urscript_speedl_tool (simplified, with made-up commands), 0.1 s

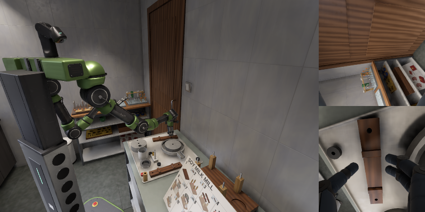R 90 739 1216, 0 100 0, 22 0 -98, 47, tips 0 -33 145, 12 32 147, -12 31 146. L -333 524 1324, 68 33 66, -26 94 -20, 126, tips 0 103 127, 12 -102 129, -12 -102 129. Base. Camera 805, 0 36 93, 100 1 0

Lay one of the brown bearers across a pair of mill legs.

right: speedl(in_tool([0.002, -0.005, 0.000, 0.00, 0.00, 0.00]), a=5)
right: rq_move(158)
right: set_thumb([0.000, 0.000, 0.000])
right: set_index([0.000, 0.000, 0.000])
right: set_middle([0.000, 0.000, 0.000])
left: speedl(in_tool([0.000, 0.000, 0.000, 0.00, 0.00, 0.00]), a=5)
left: rq_move(0)
left: set_thumb([0.000, 0.000, 0.000])
left: set_index([0.000, 0.000, 0.000])
left: set_middle([0.000, 0.000, 0.000])
set_base([0.000, 0.000, 0.00])
